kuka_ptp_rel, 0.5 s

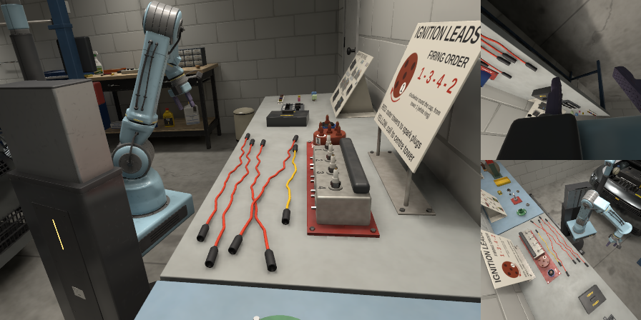R joints 55 22 87 118 -68 80 -139, 447 44 160, 18 -27 -94, 23 95 -23, 72. Torso joints 369. Base. Camera -602 -761 409, 81 46 -37, 46 -88 -9

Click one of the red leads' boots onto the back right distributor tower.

PTP_REL {A1 0.15, A2 -0.14, A3 0.09, A4 -0.13, A5 0.15, A6 0.08, A7 -0.26}
SET_torso({t1 -44.4})
